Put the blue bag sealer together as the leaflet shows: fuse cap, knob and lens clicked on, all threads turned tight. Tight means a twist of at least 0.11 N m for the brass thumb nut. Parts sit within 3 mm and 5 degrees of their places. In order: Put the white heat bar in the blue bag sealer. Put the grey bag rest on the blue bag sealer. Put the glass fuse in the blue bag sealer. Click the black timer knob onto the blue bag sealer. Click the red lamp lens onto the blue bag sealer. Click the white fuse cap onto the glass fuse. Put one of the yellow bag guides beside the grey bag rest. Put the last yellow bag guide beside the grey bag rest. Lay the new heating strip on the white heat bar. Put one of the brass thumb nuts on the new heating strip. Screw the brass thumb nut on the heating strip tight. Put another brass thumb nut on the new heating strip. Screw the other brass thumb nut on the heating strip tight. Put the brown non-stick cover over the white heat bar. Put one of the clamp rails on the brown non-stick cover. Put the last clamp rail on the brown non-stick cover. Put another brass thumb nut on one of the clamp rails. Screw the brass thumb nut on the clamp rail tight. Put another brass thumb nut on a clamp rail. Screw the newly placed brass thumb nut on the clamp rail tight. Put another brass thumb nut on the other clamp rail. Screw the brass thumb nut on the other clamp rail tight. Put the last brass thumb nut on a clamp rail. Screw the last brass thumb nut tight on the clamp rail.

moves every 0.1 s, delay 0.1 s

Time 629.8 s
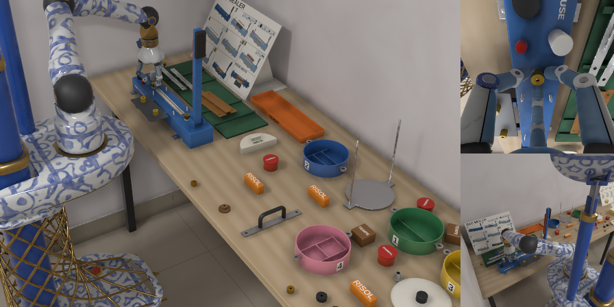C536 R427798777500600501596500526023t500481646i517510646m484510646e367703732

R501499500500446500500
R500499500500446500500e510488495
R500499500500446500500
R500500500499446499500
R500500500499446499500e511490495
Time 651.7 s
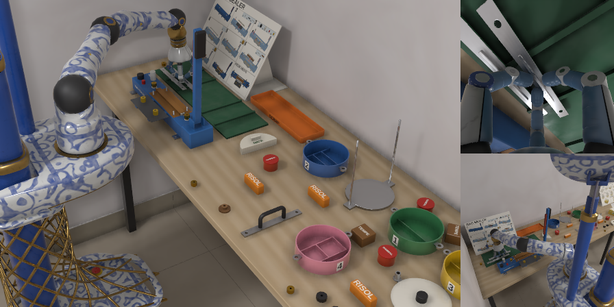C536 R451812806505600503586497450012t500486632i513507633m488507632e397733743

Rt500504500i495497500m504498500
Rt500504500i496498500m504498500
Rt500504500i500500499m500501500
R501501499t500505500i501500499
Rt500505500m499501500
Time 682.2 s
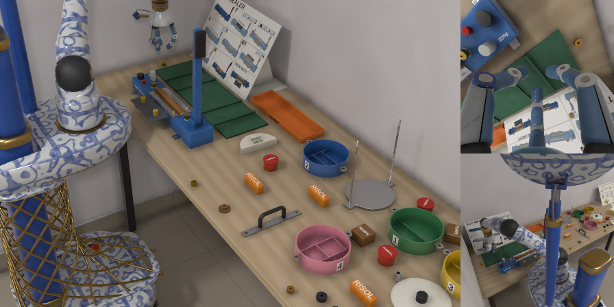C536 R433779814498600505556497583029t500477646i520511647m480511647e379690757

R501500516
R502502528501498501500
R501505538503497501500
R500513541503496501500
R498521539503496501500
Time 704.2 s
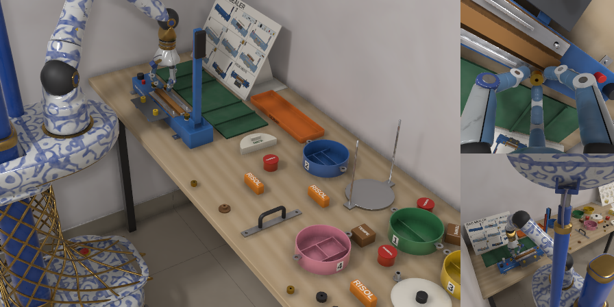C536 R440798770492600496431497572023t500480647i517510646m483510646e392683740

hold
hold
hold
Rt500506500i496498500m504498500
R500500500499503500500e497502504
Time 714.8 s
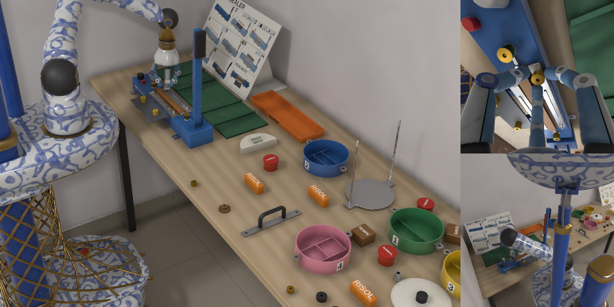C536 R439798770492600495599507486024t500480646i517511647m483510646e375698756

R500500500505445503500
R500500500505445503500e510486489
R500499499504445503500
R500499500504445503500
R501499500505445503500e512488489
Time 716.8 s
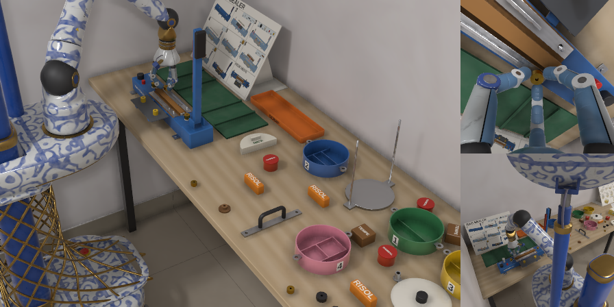C536 R440798770492600496441499580018t500483647i515508646m485509646e390683742

R499500500497537498500t500499500i496498500m504498500e490506510
R499500500496549498500i500501500m504498500
R500501500496553498500t500506498i494497497m505496497
R501501499496554497500t500512495i488494493m511492493e487511512
R500500499496555497500t500516493i484490490m515489489
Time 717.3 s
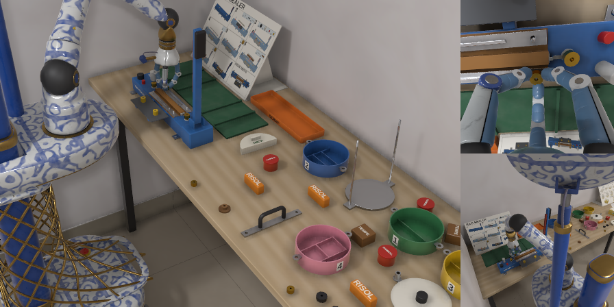C536 R440798770492600496526506596014t500484647i513508646m488509646e384688748

R499500500496554498500t500514493i484490490m514488490e487512513
R500500499496554498500
R499499500496554498500
R499499499496554498500e487514511
R499500499495554498500
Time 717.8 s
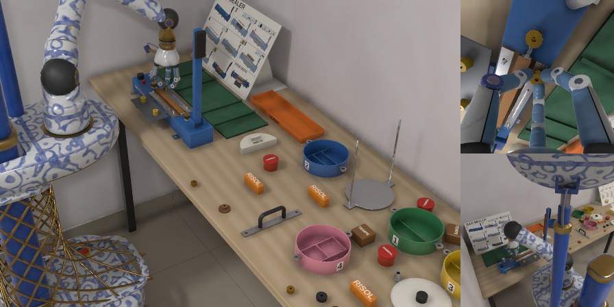C536 R440798770492600496596509525013t500485646i512508645m489510646e377694754

R499499500495554498500
R499499499496552497500e489514510
R499500499497541498500m513486490
R499500500498528499500
R499499500498523499500i485491491
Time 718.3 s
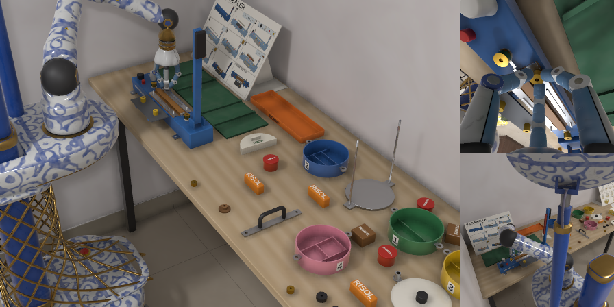C536 R440798770492600496583504444013t500485646i512507645m489510646e372701759

R498499500498522499500
R499499500498522499500i485492491m512485490e495508504
R499499500498523499500
R499499500498523499500
R499500500498523499500
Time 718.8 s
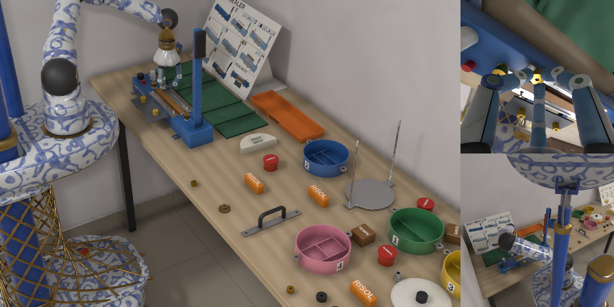C536 R440798770493600496551500414013t500485646i513507646m489510646e370704760

R499500500498522499500i484493491m511484491e497508504
R499500500498521500500
R499500501499516500500
R499500500499511500500
R499500500499508500500i483494491m509483491
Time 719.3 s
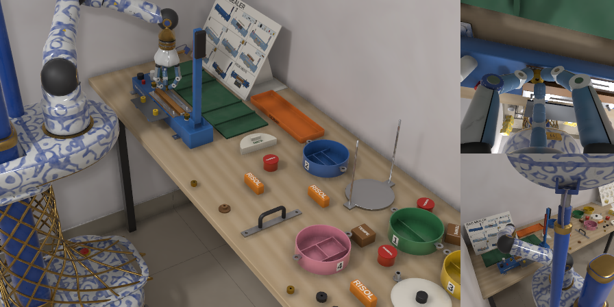C536 R440798770492600496519497402013t500485646i513506646m490510646e369707762

R499500501500507500500
R500500500500499500500
hold
hold
Ri482495491m508482491
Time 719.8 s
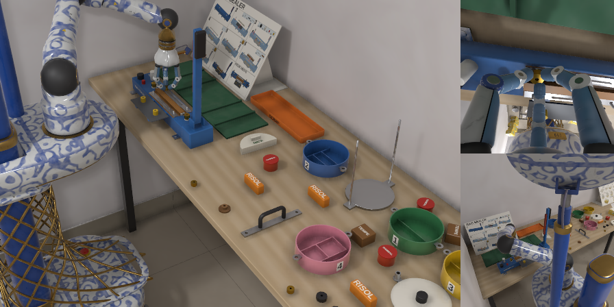C536 R440798770492600496518497402013t500485646i513507646m489510646e369707762

hold
Rt500511495i486496494m509490494
R499500500500500500500t500504498i495498498m502495498
R500499500500499500500t500499500i501500500m499500500
Rt500498500m499500500
R500498500t500498500i501501500m498500500
R500491500500501500500t500498500i501501500m498500500
R500481499t500495500i505503500m494502500
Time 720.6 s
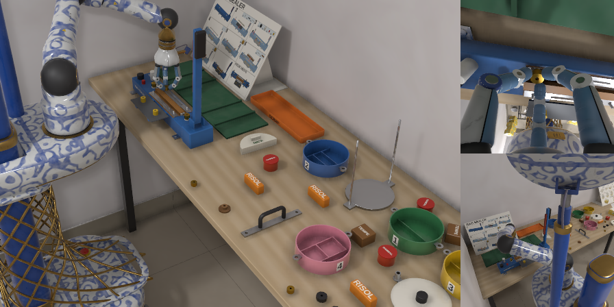C536 R440797770492600495518497402018t500482647i515508646m488511646e369706761

R499468494500499500500m494501500e495485492
R500459486500496500500i504503500m494500500e494479488
R500467471500488500500e496475485
R500481456500480500500t500499500e498474483
R500491448500472500500e501474480
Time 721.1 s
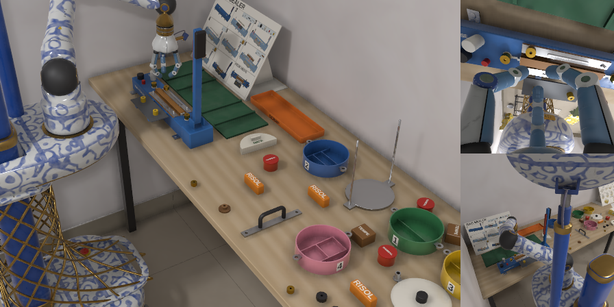C536 R440781760494600496531498405029t500478647i520511646m481512646e366694754

R500497446499466500500
R501500446499464499500
R502500446500463499500
R503500446500462500500
R506501446500463500500e518474467
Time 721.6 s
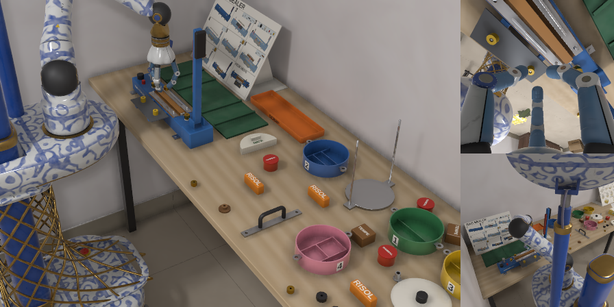C536 R441779731498600495582498443030t500477647i520511646m480512646e371677738

R509501447500463500500
R510500447500463500500
R512500447500463500500
R514500448500463500500
R515500449500463500500e525492467
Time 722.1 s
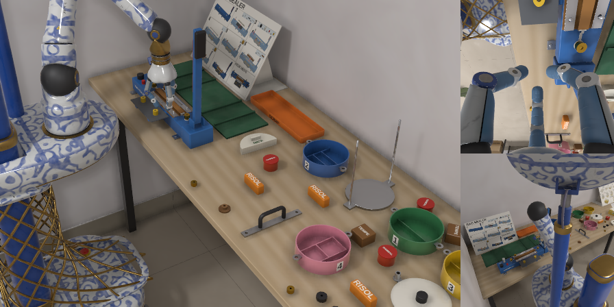C536 R447779702501600497599499511030t500477647i520511646m480512646e385665714

R516500449500463500500e525496473
R518500449499463500500e527500477
R519500448499463500500e528504480
R520500450500463500500e530507482
R521500450500463500500e532509482
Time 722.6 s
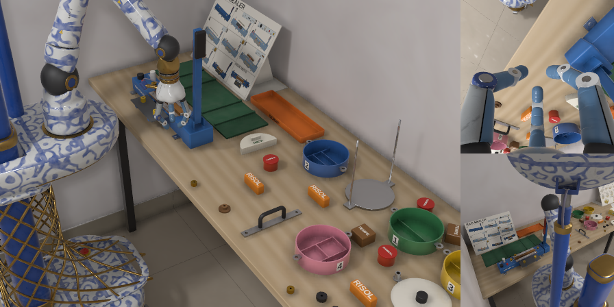C536 R457779674502600499568499573030t500477647i520511646m480512646e400666702

R521504451499464500500
R520511454499465501500
R517524461499469501500
R513537470499475500500
R507543482500484499500
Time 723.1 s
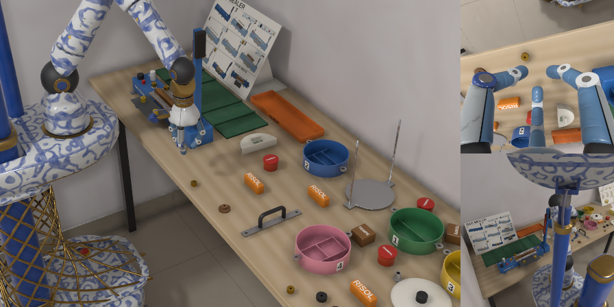C536 R467787649499600500510500599030t500477647i520511646m480512646e421676690

R503541493500492499500
R501531499499496499500e517515496
R500520500
R499509500
R499502500
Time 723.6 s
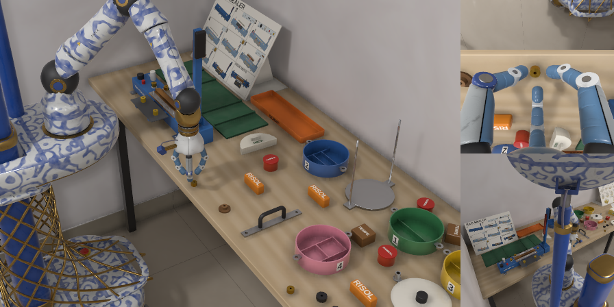C536 R469804646500600500498500600030t500477647i520511646m480512646e429683686

hold
hold
hold
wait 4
R503504501t500501500i499499500m501499500
R506508502t500505498i494497498m505496498
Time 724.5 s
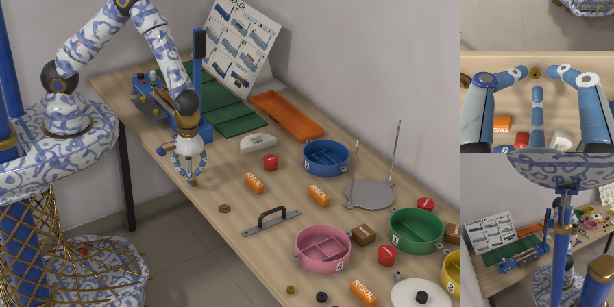C536 R469805646500600500498500600030t500477647i520511646m480512646e430683686

R506511501t500502500i498499500m501499500
R505513501t500505499i494497498m506497498
R503512501t500498501i502501501m498501501
R501508500m498501501
Rt500497501
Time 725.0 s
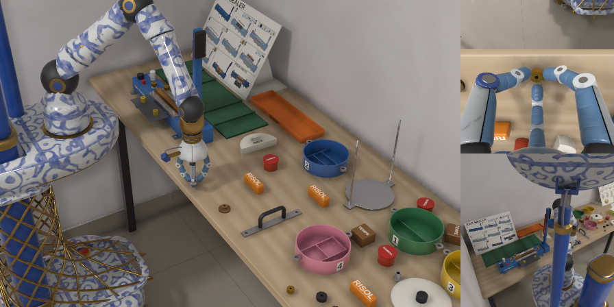C536 R471811647500600500498500600022t500480646i516509646m484509645e433687685

hold
R500500500
hold
Rt500503500i498499500m502499500
Rt500505500i496498500m504498500
Rt500505500
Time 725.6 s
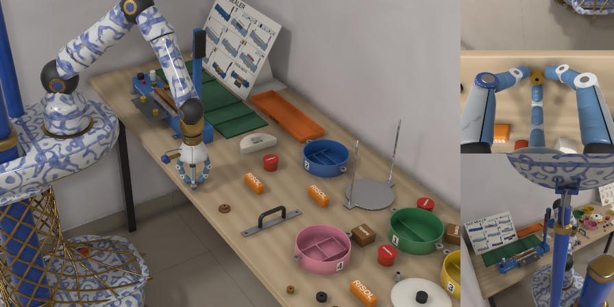C536 R471812647500600500498500600023t500481647i517510646m483510646e434687685

Rt500505500i496498500m504498500
Rt500505500i496498500m504498500
Rt500501500i496497500m504498500
Rt500503498i497498498m503498498
Rt500506497i493496496m507496496
Rt500510495i490494493m510494493
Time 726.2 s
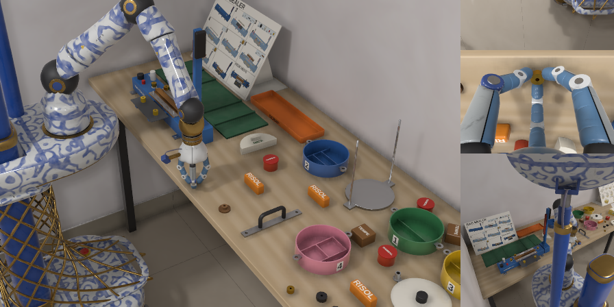C536 R471812647500600500498500600015t500485647i514508647m486508646e434687685

Ri489494494m510494494
R500498500
R500490500i490494495
R500480500
R500466501
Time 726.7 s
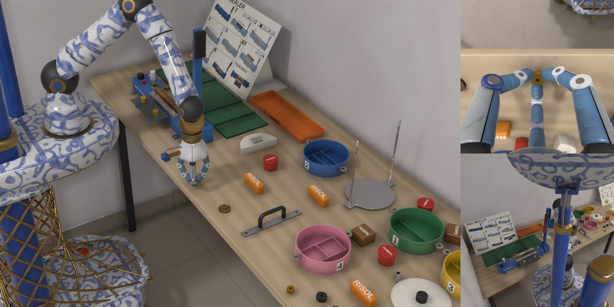C536 R471807647500600500498500600014t500485646i513508646m487507646e431685685

R499455501e478479512
R496451506
R493453513
R486463525
R480474536
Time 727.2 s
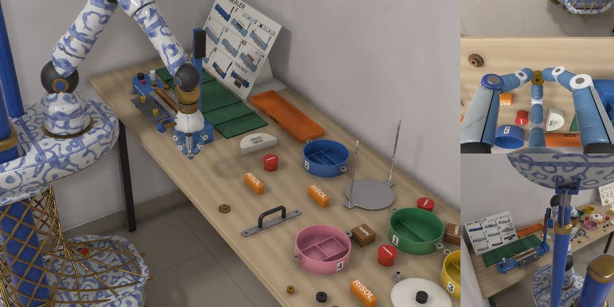C536 R468783653501600500498500600014t500485646i513508646m487507646e414671692

R477487543
R475495545
R474499546
R473500547501500501500e469490504
R474500546
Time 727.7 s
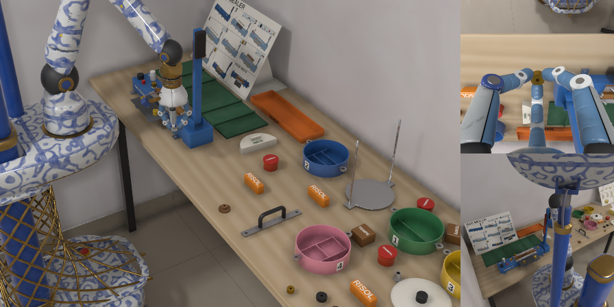C536 R454779678501600499498501600014t500485646i513508646m487507646e394663696

R475500546
R479500548
R485500550
R495500550i490493494m509495495
R505500550
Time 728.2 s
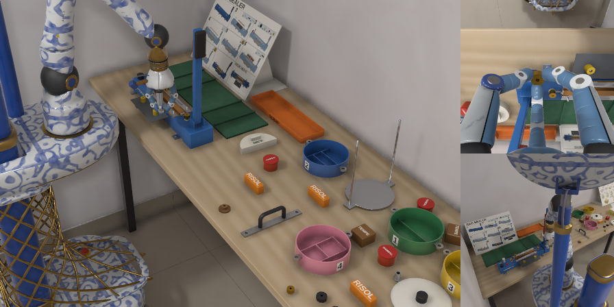C536 R444779704501600499498501600014t500485646i513508646m487507646e385661696

R516500549
R524500547
R529504544
R529511541
R523522532e523521534
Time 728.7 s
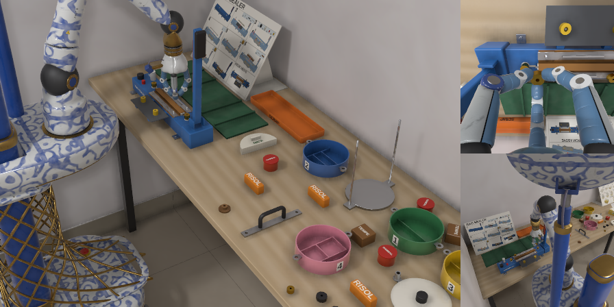C536 R456782730499600499498501600014t500485646i513508646m487508646e395668714

R516530521
R509526510
R504518502
R501509500
hold
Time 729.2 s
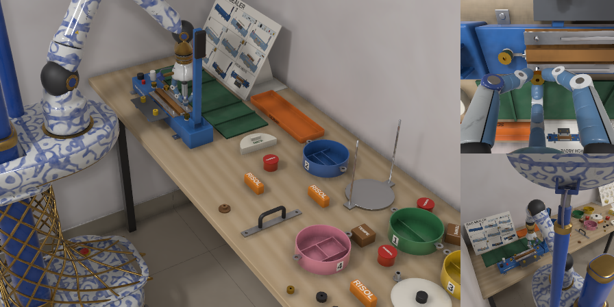C536 R460793736500600500498500600014t500485646i513508646m487508646e402675723

hold
hold
R501501500499500500500
R502503501498500500500
R502504501498500501500
R502503500
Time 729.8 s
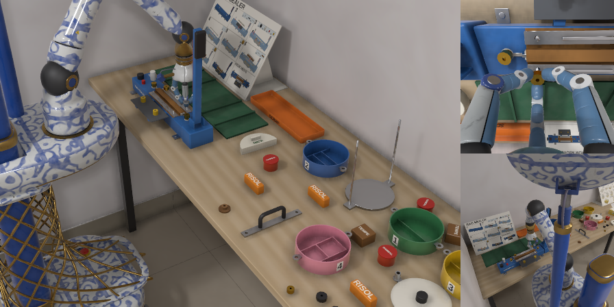C536 R461794736500600498498502600014t500485646i513508646m487508646e403676724

R501503500
R500505500
R500505500
R500504500
R500504500
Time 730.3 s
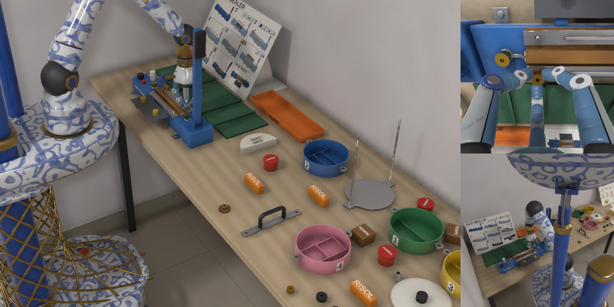C536 R461797736499600498498502600014t500485646i513508646m487508646e405677725

R500503500
R500502500
hold
hold
R500500500496500498500
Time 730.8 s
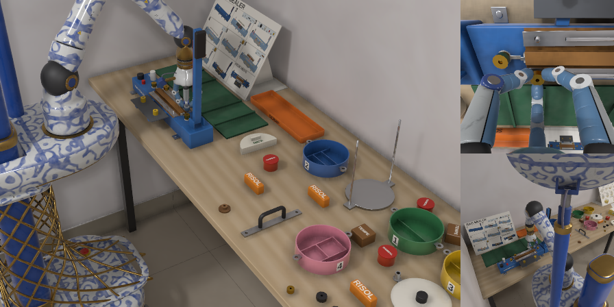C536 R461798736499600498498502600014t500485646i513508646m487508646e405678725

R499500501493500496500
R499500502492500495500
R500500501492500496500
R500500501495500498500
R500500500498500499500m509496496
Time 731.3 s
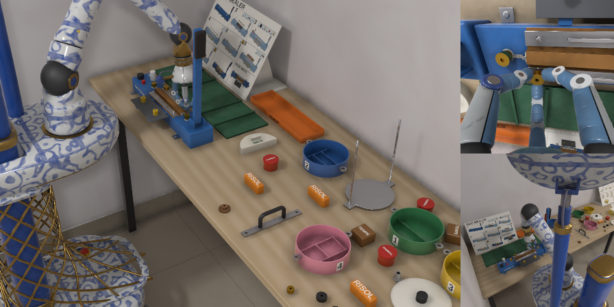C536 R461798736505599486498514599014t500485647i513507645m487507645e400679732

hold
hold
R500498500500510499500
R499497501501522497500
R499498501502536494500e490505513
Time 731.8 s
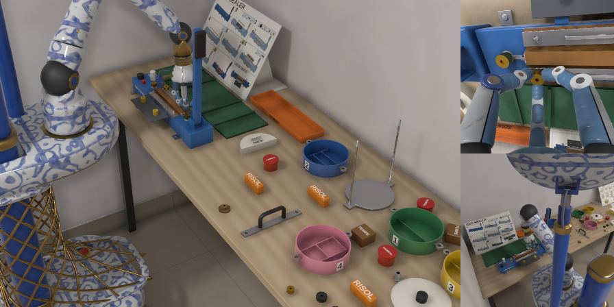C536 R461798736505599485515514598014t500485647i513507645m487508646e399680733

R499498500503549492500
R499498501503554492500i491494495m508494495
R500498501503555492500e488511518
R500498501503555491500
R499499500503555491500
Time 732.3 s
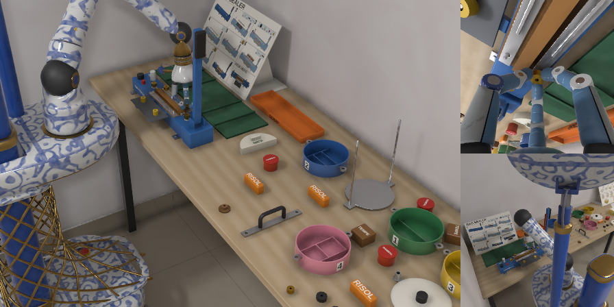C536 R461797736505599485592501539014t500485647i513507645m486508646e393686743

R499499500504555492500e488515518
R500499501504555492500
R500498501503555491500
R500499500503555491500m510493495
R500499500503555492500e490520517
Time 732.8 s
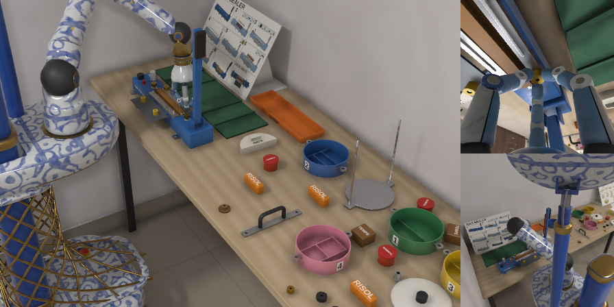C536 R461798736506599486577487438014t500486646i513508646m486508646e387694752

R500499500503556492500
R500499500503555491500
R500499500503555491500i489494495
R500499500503555492500e493522513
R500499500503555492500
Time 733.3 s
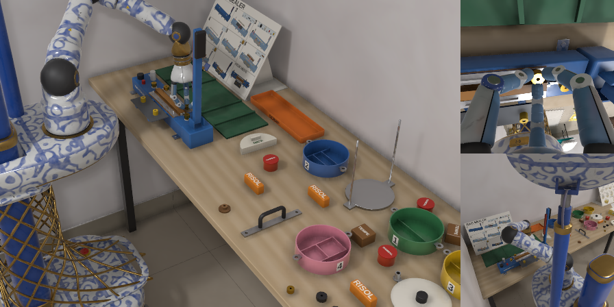C536 R460798736506599486480487403014t500486646i515508647m487508646e383706760

R500499500503556491500
R500499499503551492500i487494493m508494495e495519509
R500499499502531495500
R500499500501511498500
hold
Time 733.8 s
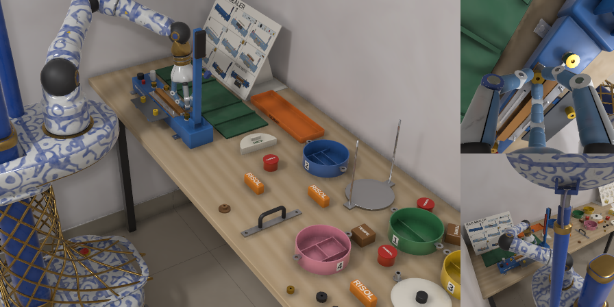C536 R460798736506599486420497440014t500485646i514507647m488507645e381713764

hold
R500499499499499500500t500507497i490496495m506496497
R500499499499497501500t500502499i497499498m502499499
R500499500499488502500t500499500i501500500m500501500
R500499500498477504500t500499500i501501500m499501500
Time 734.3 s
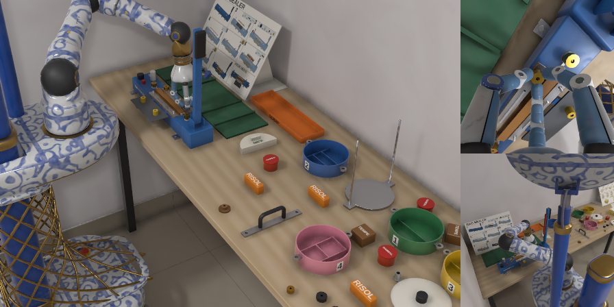C536 R460798736506599485425494434016t500484647i515508647m486507646e381712763

R500499500497464508500t500498500i502500500m499501500
R500500500496454510500t500498500i502501500m498501500e508487493
R501500500497451511500i502501500
R501500500497450512500i501501500m499500500e510486491
R501501500498449512500t500499500m499501500
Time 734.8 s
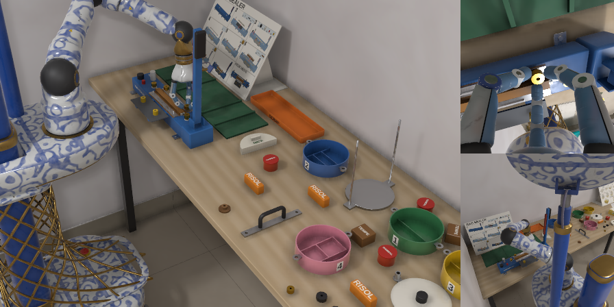C536 R461798736501598482502482402021t500482647i518510647m484509646e386705759

R500501501499450512500t500499500e510486490
R500500500499450512500
R500499500500450511500t500499500
R501499500501450510500m499501501e509482486
R500500499501449510500
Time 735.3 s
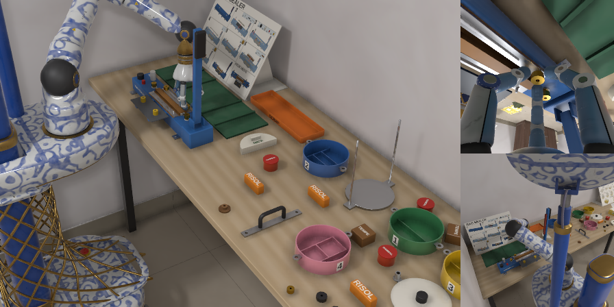C536 R461798736498598480585491449023t500480647i518510647m484510646e391696752

R500500500501449511500e509485485
R500499500501450511500
R500499500502450510500
R500500500502449510500e510487485
R500500500501449510500
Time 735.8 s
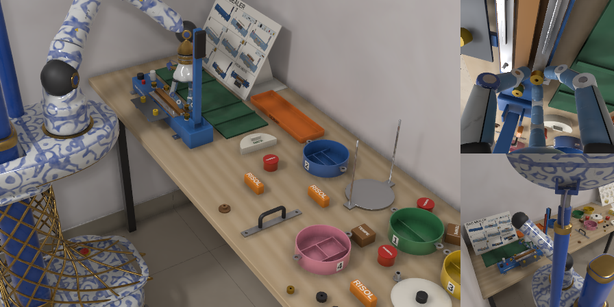C536 R461798736498598481590510543024t500480647i518510647m483510647e397688743

R500499500501450510500
R500499499501450511500
R500500500501449511500e510493486
R500500501501449510500
R500499500501450510500
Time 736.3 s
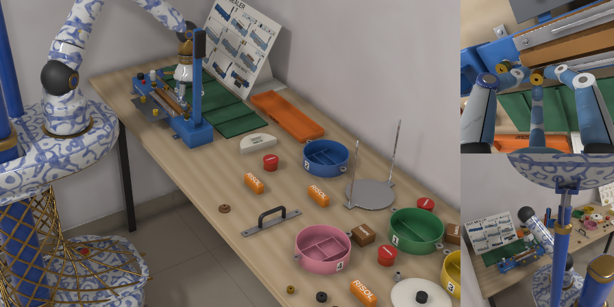C536 R461798737498598481511520597024t500480647i518510647m483510647e402683735

R500499499501450511500
R500500500502450510500e509495487
R500500500502449510500
R500500500501453510500
R500500500501472506500
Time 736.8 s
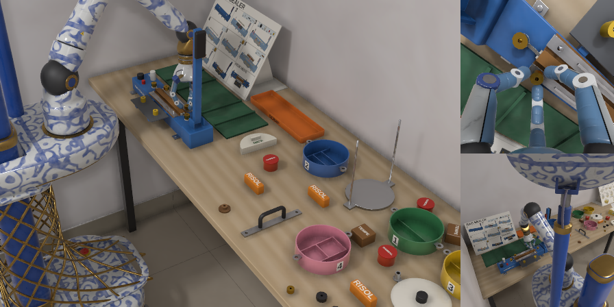C536 R461797737497598480423510563024t500480647i518510647m483510647e408680727

R500500500500491502500
hold
R500500500500500500500
hold
Rt500503500i497499500m503498500
Rt500505500i495498500m505497500
